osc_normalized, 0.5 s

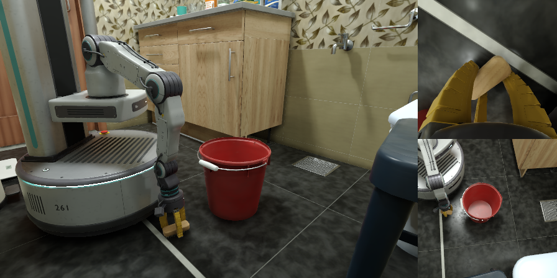R 339 -191 11, 11 -8 -99, -99 -2 -11, 50. Camera 503 -894 601, -6 94 -32, 100 6 -1

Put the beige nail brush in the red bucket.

[0.006, 0.000, 0.294, 0.015, 0.019, 0.003, 0.21]
